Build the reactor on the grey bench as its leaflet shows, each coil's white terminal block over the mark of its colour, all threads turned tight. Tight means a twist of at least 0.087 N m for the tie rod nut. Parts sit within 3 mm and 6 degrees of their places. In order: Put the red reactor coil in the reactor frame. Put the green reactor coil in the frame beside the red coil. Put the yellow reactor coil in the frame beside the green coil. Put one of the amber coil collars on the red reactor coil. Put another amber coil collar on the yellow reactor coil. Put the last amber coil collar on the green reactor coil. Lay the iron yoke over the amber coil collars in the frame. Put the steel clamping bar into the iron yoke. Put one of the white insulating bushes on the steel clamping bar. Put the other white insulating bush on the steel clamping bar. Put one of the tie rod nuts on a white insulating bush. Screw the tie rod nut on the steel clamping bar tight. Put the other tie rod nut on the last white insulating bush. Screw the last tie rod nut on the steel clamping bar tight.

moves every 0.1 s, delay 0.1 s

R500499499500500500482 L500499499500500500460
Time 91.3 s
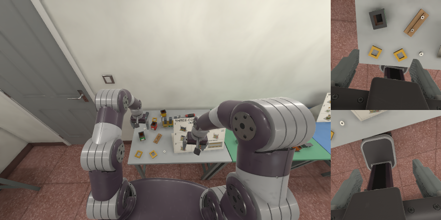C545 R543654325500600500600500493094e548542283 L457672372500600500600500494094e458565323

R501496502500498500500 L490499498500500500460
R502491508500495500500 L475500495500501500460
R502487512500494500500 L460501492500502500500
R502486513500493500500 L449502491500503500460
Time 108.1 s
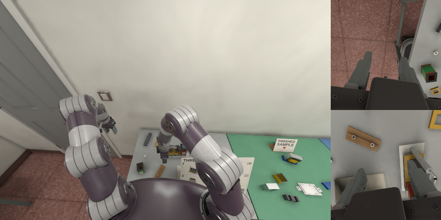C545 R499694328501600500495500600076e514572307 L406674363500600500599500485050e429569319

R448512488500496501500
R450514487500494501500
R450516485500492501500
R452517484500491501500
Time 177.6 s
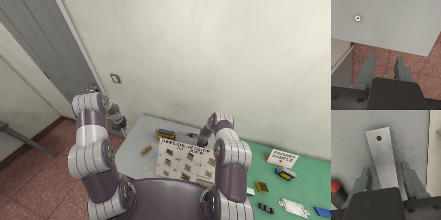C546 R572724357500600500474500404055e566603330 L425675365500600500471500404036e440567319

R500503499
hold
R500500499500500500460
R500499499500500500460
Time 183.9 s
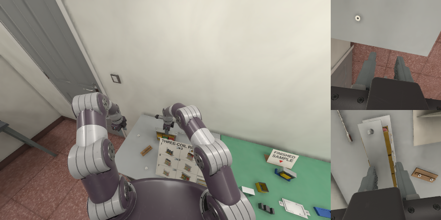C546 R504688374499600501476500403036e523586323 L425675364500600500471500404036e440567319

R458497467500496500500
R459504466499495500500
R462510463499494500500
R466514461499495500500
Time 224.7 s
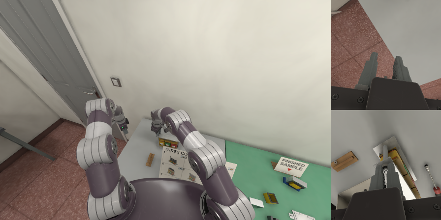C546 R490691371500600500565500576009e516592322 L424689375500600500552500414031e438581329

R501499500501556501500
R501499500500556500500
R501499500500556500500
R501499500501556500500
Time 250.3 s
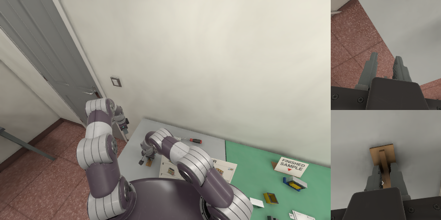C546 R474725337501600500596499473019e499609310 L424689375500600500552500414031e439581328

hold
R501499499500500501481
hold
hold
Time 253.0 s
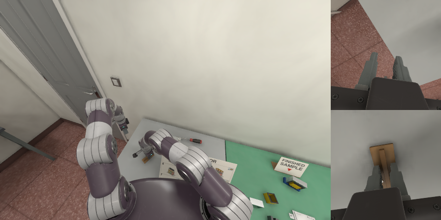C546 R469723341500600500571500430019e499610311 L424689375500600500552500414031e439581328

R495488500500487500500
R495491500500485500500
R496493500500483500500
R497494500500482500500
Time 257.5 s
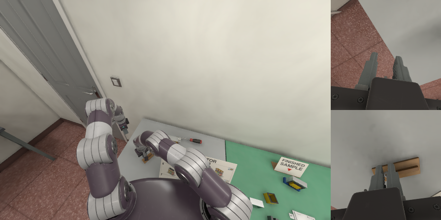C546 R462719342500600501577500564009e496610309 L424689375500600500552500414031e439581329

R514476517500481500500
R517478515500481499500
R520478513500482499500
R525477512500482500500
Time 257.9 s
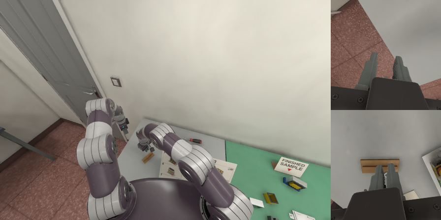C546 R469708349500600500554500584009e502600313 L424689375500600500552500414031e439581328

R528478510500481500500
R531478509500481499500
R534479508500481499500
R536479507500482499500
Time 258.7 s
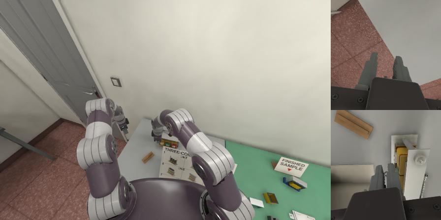C546 R495691357499600500503500600009e520581316 L424689375500600500552500414031e438581328

R539484501500482499500
R540488500500482499500
R541492501500481499500
R542495503500481499500
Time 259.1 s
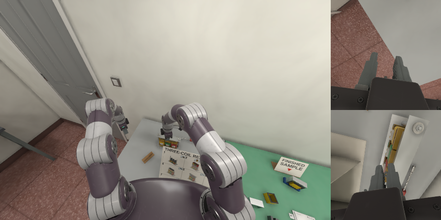C546 R511685357499600500476500597009e529574316 L424689375500600500552500414031e438581329

R541495505500482499500
R537496505500484499500
R529496504500487499500
R517498502
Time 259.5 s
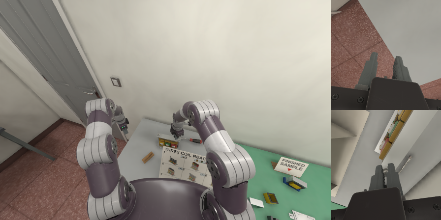C546 R525684359499600500455500589009e536573316 L424689375500600500552500414031e438581328

R506499500500498500500
hold
R500499499
hold
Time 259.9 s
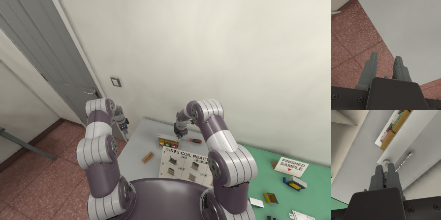C546 R529683360500600500450500586009e538572317 L424689375500600500552500414031e438581328

hold
R500504499
R500509499
R500512499
R500512499
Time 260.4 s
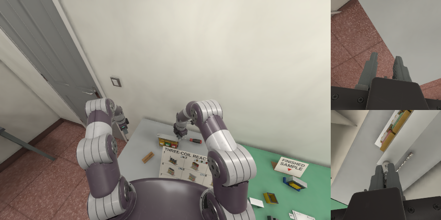C546 R529685360500600499450500587009e538574318 L424689375500600500552500414031e438581329

R500509499501500500500
R501506499
R501504498
R501504499
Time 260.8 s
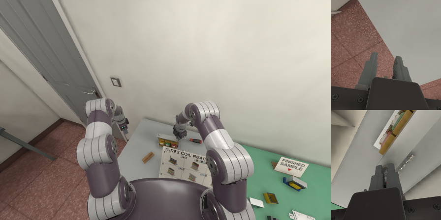C546 R528689360500600500450500586009e538576319 L424689374500600500552500414031e438581328

hold
hold
hold
hold
R501500499500500500510
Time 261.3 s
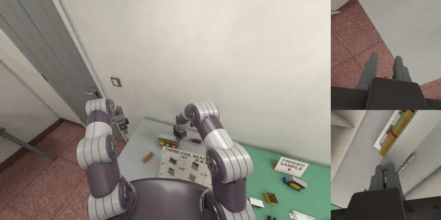C546 R528690360500600500450500587009e538577320 L424689375500600500552500414031e438581329

R501500499500500500507
hold
hold
R502499500
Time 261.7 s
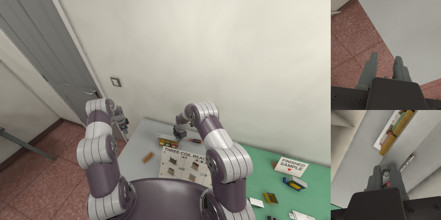C546 R528691360500600500450500587016e537577320 L424689374500600500552500414031e438581328

R505499501500502500500
R506499502
hold
hold
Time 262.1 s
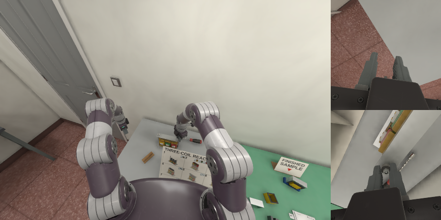C546 R530691361500600500451500587016e538578320 L424689375500600500552500414031e438581328

R501499499500500500484
hold
hold
hold
hold
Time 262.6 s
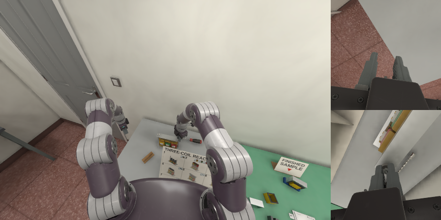C546 R530691361500600500451500587009e538578320 L424689375500600500552500414031e438581329

hold
R501499499501523500500
R501499499501545500500
R501499499500555500500
R501499499500555500500
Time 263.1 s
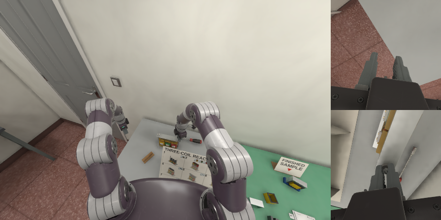C546 R530691361500600500490500599009e538577320 L424689375500600500552500414031e438581329

R501499499500556500500
R501499499500556500500
R501499499500557501500
R501499499500556501500
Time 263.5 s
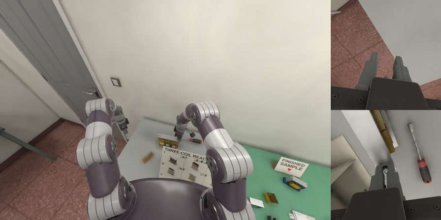C546 R530691361501600500556499583009e538578320 L424689375500600500552500414031e438581328

R501499499500556501500
R501499499500555500500
R501499499500555500500
R501499499500556500500
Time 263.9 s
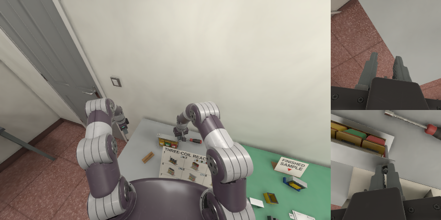C546 R530691361500600500599500516009e538578320 L424689375500600500552500414031e438581328

R501499499500556500500
R501499499500555501500
R501499499501556501500
R501499499500555500500
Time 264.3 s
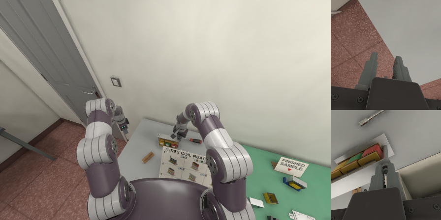C546 R530691361500600500580500440009e538578320 L424689375500600500552500414031e438581328

R501499499500556500500
R501499499500555500500
R501499499500556500500
R501499499500555500500
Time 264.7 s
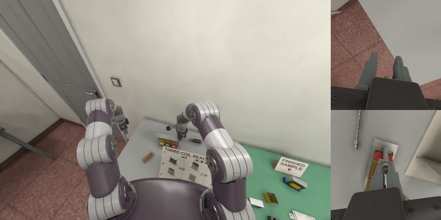C546 R530691361500600500512500401009e538578320 L424689374500600500552500414031e438581328

R501499499501556500500
R501499499501556500500
R501499499500555500500
R501499499500552500510
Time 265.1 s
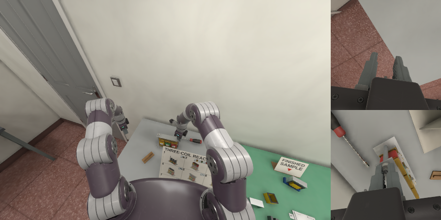C546 R530691361500600500430500429009e538578320 L424689375500600500552500414031e438581328

R501499499500533500507
hold
R501499499500502500500
R501500499500496500500
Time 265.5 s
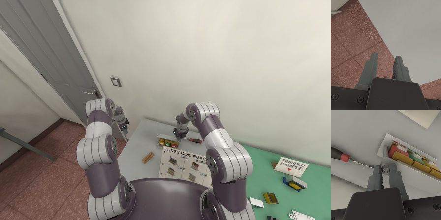C546 R530691361500600500408500461016e538578320 L424689375500600500552500414031e438581328

R501500499500477500500
R501499499500457500500
R500499499500447500500
R500499498500445500500
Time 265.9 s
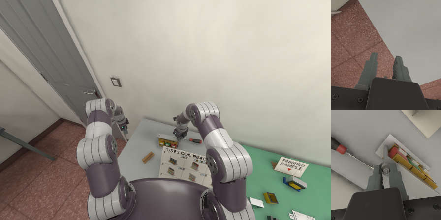C546 R530691361500600500424500435016e538578320 L424689374500600500552500414031e438581328

R501499498500443500500
R501499499500444500500
R501499499500444500500
R501499499500445500500
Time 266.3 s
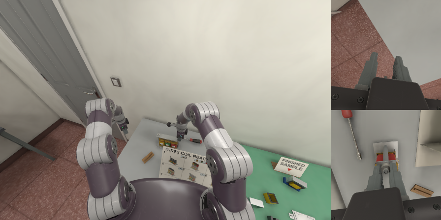C546 R530691361501600500494500400016e538578320 L424689375500600500552500414031e438581328

R501499499500444500500
R501499499500444500500
R501499499500445500500
R501500499500444500500
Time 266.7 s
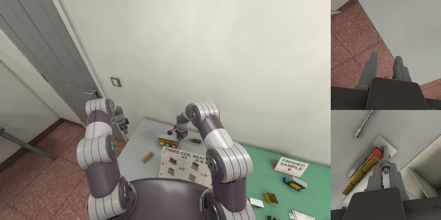C546 R530691361501600500575500434016e538577320 L424689375500600500552500414031e438581328

R501500499500444500500
R501499499500444500500
R500499499500445500500
R500499499500444500500
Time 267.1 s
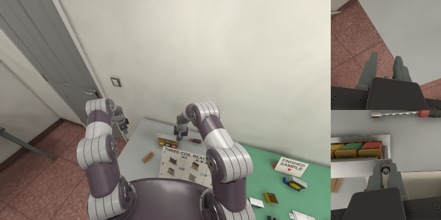C546 R530691361500600501600500498016e538578320 L424689374500600500552500414031e438581328

R501499499500444500500
R501499499500444500500
R501499499500445500500
R501499498500444499500
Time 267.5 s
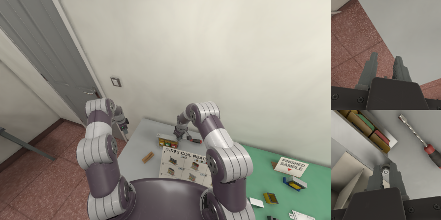C546 R530691361500600500571500571016e539578320 L424689375500600500552500414031e438581328

R501499499500444499500
R500500499500444500500
R500500499500445500500
R501499499501444500500
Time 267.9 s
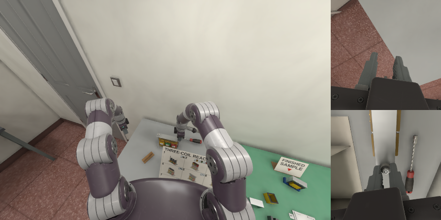C546 R530691361500600500498500600016e538578320 L424689375500600500552500414031e438581328

R501499499500444500500
R501499499500448500500
R501499499500467500500
R501499499500487501500
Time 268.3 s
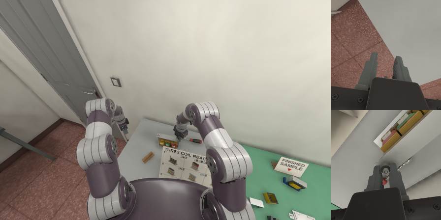C546 R530691361500600500423500564016e538578320 L424689375500600500552500414031e438581328

hold
R501499499500500500484
hold
hold
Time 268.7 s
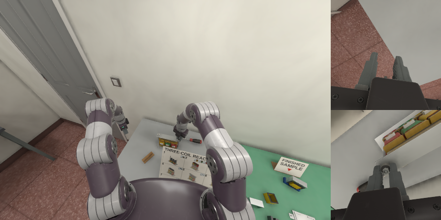C546 R530691361500600500420500560010e538578320 L424689374500600500552500414031e438581328

hold
hold
hold
R500499498501523500500
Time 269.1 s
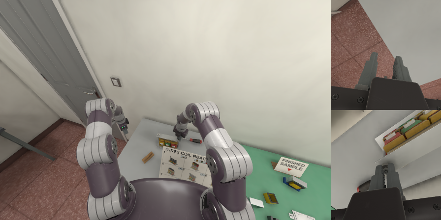C546 R530691361500600499420500560009e538578320 L424689374500600500552500414031e438581328

R500500498501545500500
R500500498500555500500
R500499499500556501500
R500499499500556501500
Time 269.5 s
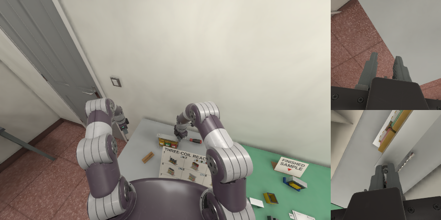C546 R530691361500600500459500591009e538578320 L424688374500600500552500414031e438581328

R500500499500556501500
R500500499500557500500
R500500499500556500500
R500499499500556501500
